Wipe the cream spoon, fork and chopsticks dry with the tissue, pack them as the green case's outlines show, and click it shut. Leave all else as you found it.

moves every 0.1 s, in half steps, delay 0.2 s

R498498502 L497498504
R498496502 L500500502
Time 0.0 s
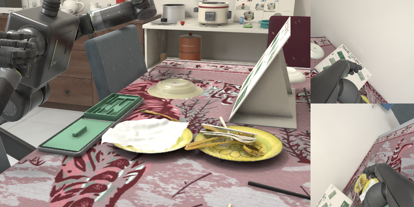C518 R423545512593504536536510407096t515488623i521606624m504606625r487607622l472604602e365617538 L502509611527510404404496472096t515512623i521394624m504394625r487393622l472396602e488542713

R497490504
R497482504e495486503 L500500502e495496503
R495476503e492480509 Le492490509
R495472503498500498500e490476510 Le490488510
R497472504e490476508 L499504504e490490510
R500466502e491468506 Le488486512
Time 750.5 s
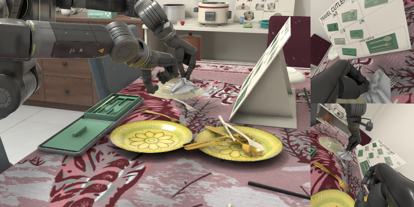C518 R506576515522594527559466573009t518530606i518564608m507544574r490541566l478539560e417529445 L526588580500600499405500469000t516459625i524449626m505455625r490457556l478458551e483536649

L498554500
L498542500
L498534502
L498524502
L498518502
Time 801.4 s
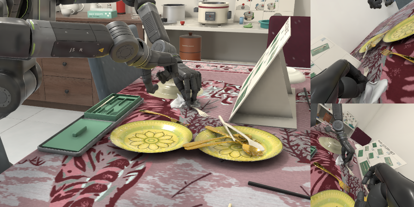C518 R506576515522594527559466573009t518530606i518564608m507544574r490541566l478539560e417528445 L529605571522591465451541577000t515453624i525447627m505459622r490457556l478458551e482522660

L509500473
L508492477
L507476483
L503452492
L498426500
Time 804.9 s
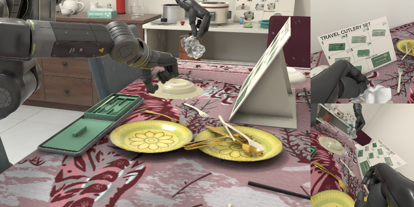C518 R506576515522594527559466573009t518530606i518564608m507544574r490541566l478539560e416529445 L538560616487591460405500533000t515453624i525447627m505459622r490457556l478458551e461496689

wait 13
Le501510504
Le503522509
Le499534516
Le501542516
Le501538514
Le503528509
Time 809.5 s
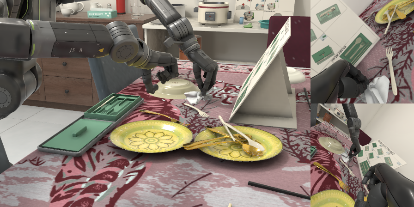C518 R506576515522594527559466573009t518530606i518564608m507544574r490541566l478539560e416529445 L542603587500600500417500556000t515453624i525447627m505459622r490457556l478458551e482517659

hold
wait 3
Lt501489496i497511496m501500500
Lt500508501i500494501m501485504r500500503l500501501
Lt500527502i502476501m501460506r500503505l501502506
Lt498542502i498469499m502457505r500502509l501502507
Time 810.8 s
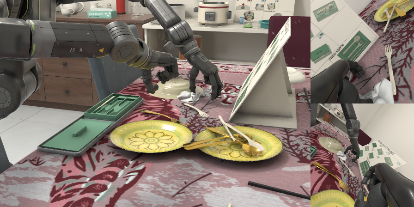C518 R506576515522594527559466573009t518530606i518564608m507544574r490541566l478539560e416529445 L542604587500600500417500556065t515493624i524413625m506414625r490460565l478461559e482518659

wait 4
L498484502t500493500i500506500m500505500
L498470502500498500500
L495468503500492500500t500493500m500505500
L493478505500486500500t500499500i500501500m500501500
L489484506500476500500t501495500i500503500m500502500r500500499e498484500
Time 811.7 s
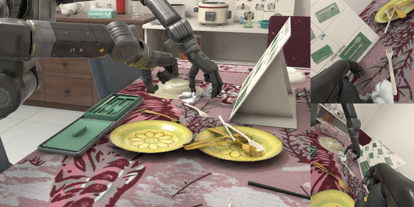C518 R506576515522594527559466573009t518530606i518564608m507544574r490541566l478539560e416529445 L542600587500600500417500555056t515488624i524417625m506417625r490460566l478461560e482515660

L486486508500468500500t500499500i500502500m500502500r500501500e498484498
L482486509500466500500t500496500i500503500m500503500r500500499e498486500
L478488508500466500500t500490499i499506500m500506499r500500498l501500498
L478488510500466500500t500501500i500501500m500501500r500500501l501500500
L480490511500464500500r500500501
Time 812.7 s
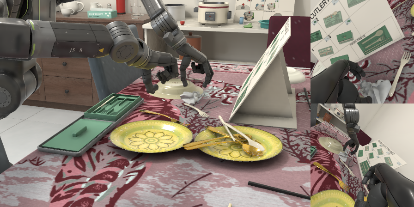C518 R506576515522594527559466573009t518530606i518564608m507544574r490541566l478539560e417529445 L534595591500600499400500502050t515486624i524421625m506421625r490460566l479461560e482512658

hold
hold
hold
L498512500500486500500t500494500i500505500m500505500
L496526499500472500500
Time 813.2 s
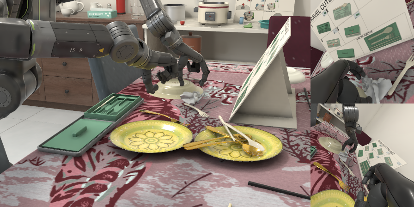C518 R506576515522594527559466573009t518530606i518564608m507544574r490541566l478539560e417529445 L532594592500600499400500490050t515486625i524421625m506421625r490460566l479461560e482511657

L496532499500468500500i500505500m500505500
L498530502500472500500t500495500i500502500
L498528502500484500500t500499500
L498526502e505516483
L498522502e502506490
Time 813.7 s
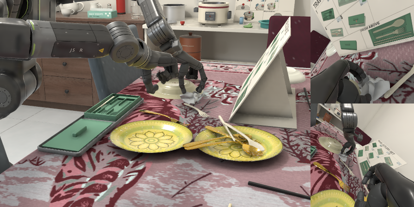C518 R506576515522594527559466573009t518530606i518564608m507544574r490541566l478539560e417529445 L532602592500600499405500468037t515479625i524427625m506427625r490460566l479461560e484518651

L498516502e501510492
L500512502
L498512502
hold
hold
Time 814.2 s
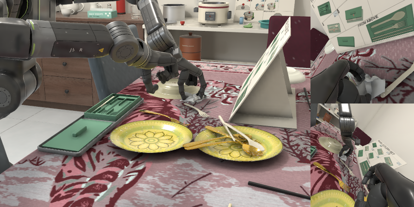C518 R506576515522594527559466573009t518530606i518564608m507544574r490541566l478539560e417528445 L532607592500600500405500468038t515480625i524427625m506427625r490460566l479461560e484520650

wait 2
Lt500495500i500505500m500505500
hold
Lt500495500i500505500m500505500
Lt500495500i500505500m500505500
Lt500494500i500505500m500505500
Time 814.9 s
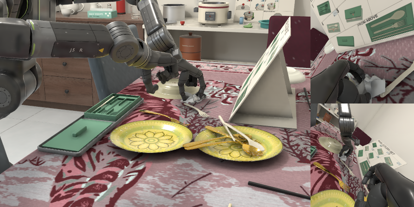C518 R506576515522594527559466573009t518530606i518564608m507544574r490541566l478539560e417528445 L532607592500600500405500468030t515476625i524431625m506431625r490460566l479461560e484520650

Li500505500m500505500
Lt500494499i500505500m500505500
Lt500493499i500505500m500505500
Li500505500m500505500
Lt500496500i500506500m500505500
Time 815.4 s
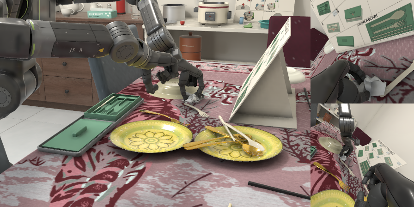C518 R506576515522594527559466573009t518530606i518564608m507544574r490541566l478539560e417529445 L532607592500600500405500468017t515470624i524438626m506439625r490460566l479461560e484520650

Lt500497500i500506500m500505500
Lt500496500i499507499m500505500
Lt500496500i499508499m500505500
Lt500496500i500507499m500505500
L498500502t500496500i500506500m500505500
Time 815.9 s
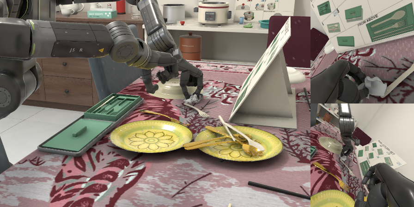C518 R506576515522594527559466573009t518530606i518564608m507544574r490541566l478539560e417528445 L532607592501600500405500468003t515464624i524446626m506446625r490460566l479461560e484520650

Lt500495500i500505499m500505500
Lt500494500i499504499m500505500
Lt500493500
Lt501493498m500503498
Lt501486495i498506498m499507496r500500498l500500498
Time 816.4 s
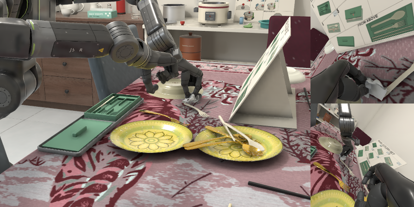C518 R506576515522594527559466573009t518530606i518564608m507544574r490541566l478539560e417528445 L532607592501600500405500468000t515463626i524451625m507450627r490460566l479461560e484520650

Lt502479492i497509496m498511494r500500497
Lt502478491i497510496l501500497
Lr500500497
Lr500500497l501499497
hold
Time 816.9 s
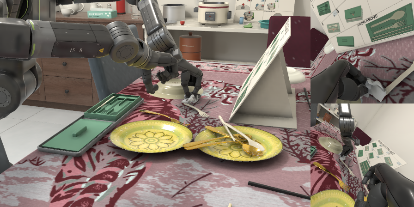C518 R506576515522594527559466573009t518530606i518564608m507544574r490541566l478539560e417529445 L532607591500600500405500468000t514461625i525451625m503452626r490460563l479461557e484520650

Lr500500497l500500498
Ll500500498
Lr500499497l500500498
Ll500499498
L500498502r500499498l500499498
L500488502r500499498
L498478502l500499499
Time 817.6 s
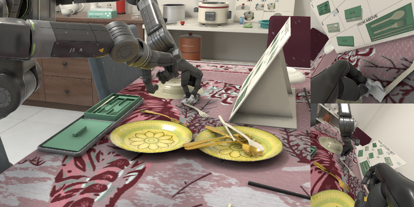C518 R506576515522594527559466573009t518530606i518564608m507544574r490541566l478539560e417528445 L532607592500600500405500468000t514461625i525451625m503452626r490459558l479459552e484520650

L496468499r500499499
L492464497r499498499
L490458488
L485456481e500470488
L480452474
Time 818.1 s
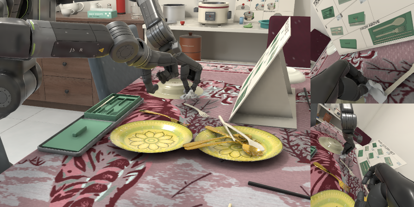C518 R506576515522594527559466573009t518530606i518564608m507544574r490541566l478539560e417528445 L531599590500600499405500468000t514461625i525451625m503452626r490457556l478458551e484516650

L478452474
L485468483
L493488495
hold
hold
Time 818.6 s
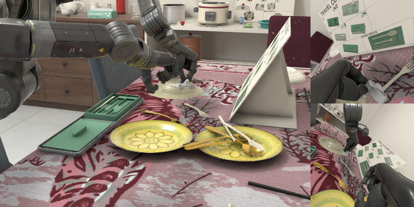C518 R506576515522594527559466573009t518530606i518564608m507544574r490541566l478539560e416529445 L527591585500600500405500468000t514461625i525451625m503452626r490457556l478458551e484510648

hold
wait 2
L506506479498498500500
L514516456494496497500
L518522442492494497500
L518520444492494497500e503524448
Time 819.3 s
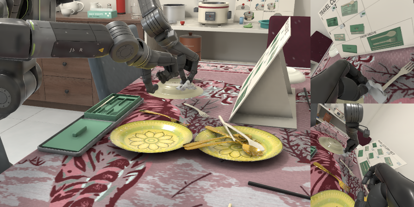C518 R506576515522594527559466573009t518530606i518564608m507544574r490541566l478539560e416529445 L529593580501600498406500467000t514461625i525451625m503452626r490457556l478458551e485513644

L518520446492496497500e501524447
L517520448491496496500e501526449
L515520448491496496500
L515518450492496497500e498542457
L511518463494498497500e495540469
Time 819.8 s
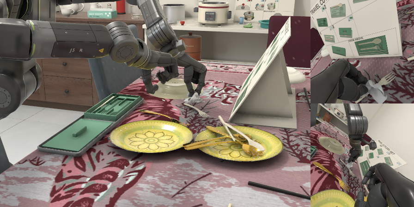C518 R506577515522594527559466573009t518530606i518564608m507544574r490541566l478539560e417529445 L534599566503600491407500462000t514460625i525451625m503452626r490457556l478458551e485520630

L505520483496498497500e497536483
L501518494e497530493
L500520498e497530495
L505514493e496526489
L509510485e495526481
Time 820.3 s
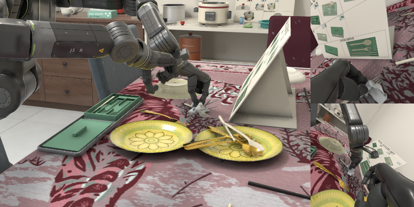C518 R506576515522594527559466573009t518530606i518564608m507544574r490541566l478539560e417529445 L536604560505599489408500461000t514460625i525451625m503452626r490457556l478458551e484529626

L514508480e492532476
L518508479e491536472
L520506479e489534470
L516502478e487530469
L506500479e488524474
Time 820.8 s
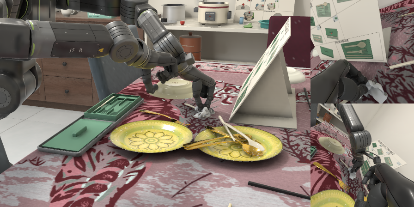C518 R506576515522594527559466573009t518530606i518564608m507544574r490541566l478539560e417529445 L540606554505599489408500461000t514460625i525451625m503453625r490457556l478458551e483537620

L491498482e493516482
L481498491t502485495i497507498m502507497e496514497
L477496502t502486496i497506498m502506497e500514510
L483498517t501489497i497505498m502505498e502518525
L489500528m501505497e501522531
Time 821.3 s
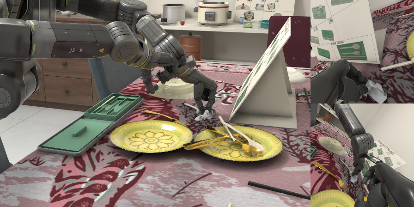C518 R506576515522594527559466573009t518530606i518564608m507544574r490541566l478539560e417529445 L539606551505599489408500461000t515461625i525451625m505452626r490457556l478458551e481541618

L496496534r500500501e500518533
L496492532t500487495i498507497m500506496e501514531
L496482520t500489497i498507498m499506497e500510520
L493474515e501502516
L485478526
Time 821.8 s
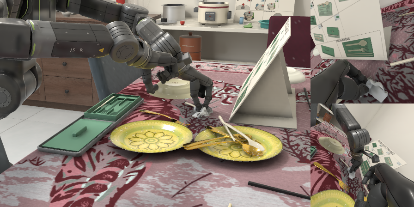C518 R506576515522594527559466573009t518530606i518564608m507544574r490541566l478539560e417529445 L537605557505599488408500461000t516460625i525449626m507451626r490457557l478458551e482545627

L478488543
L474496554t500489496
L474498556
L477502547
L482506531t500488496
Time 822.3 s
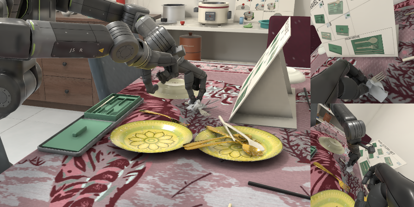C518 R506576515522594527559466573009t518530606i518564608m507544574r490541566l478539560e417528445 L532602568505599488408500461000t516460625i525449626m506451627r490457557l478458551e482546639

L489512516t500489497
L494516509e499502504
L494514513
L490506525t500489496
L485502530
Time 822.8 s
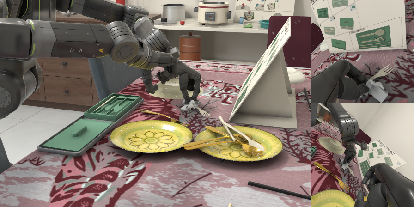C518 R506576515522594527559466573009t518530606i518564608m507544574r490541566l478539560e417529445 L529605573505599488408500461000t516460626i525449626m506451627r490457557l478458551e481547645

L484502532
L485502530
L485498528
L491484519
L496464509
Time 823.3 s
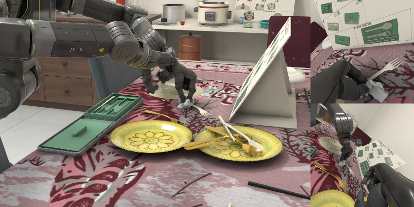C518 R506576515522594527559466573009t518530606i518564608m507544574r490541566l478539560e417529445 L526606580505599488408500461000t516461625i525450626m506451626r490457557l478458551e480548652

L498440502e509466504
L498422500e512458502
L500408502e511454504
L501410508500502500500e509456508
L505418519496510501500e501460531
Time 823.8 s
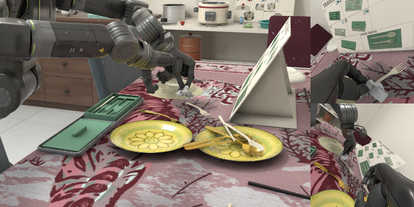C518 R506576515522594527559466573009t518530606i518564608m507544574r490541566l478539560e417529445 L525590581505599488408500461000t516461625i525450626m506451626r490457557l478458551e482540655

L510432532492518501500e490468555
L514446549488528500500
L518456560486534500500
L521464563484534499500t500488496
L521466563484534499500
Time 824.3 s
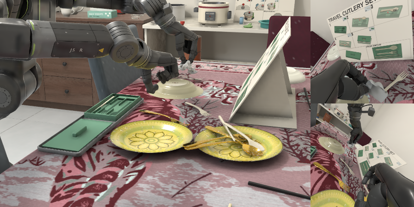C518 R506576515522594527559466573009t518530606i518564608m507544574r490541566l478539560e417529445 L529574590502598480402498479000t516461625i525450626m506451626r490457557l478458551e478533670

L519468562484536499500
L520468560484536501500t500486495i497508497m500507496
L522468561484534501500t500489497i498506498m500506497
L521466563484534499500e463492546
L521466563484536499500
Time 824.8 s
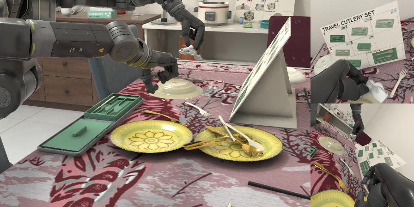C518 R506576515522594527559466573009t518530606i518564608m507544574r490541566l478539560e416529445 L534566605493594467401497511000t516461625i525449626m507451626r490457557l478458551e467532688

L520466558484534497500t500487496i497507498
L511478539488520498500
L503492515496508499500t500486495i497508497m498508496r500500499
Lt500488496i497508497m499507496
Li497507497
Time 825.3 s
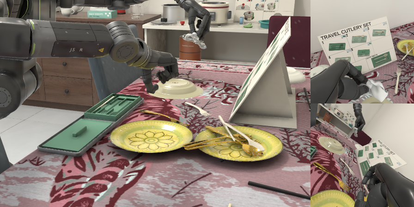C518 R506576515522594527559466573009t518530606i518564608m507544574r490541566l478539560e417529445 L538560616486590460405500533000t516461625i525449626m507451627r490457556l478458551e462532693

hold
hold
Lt499489496
L496498501r500500501
hold
hold
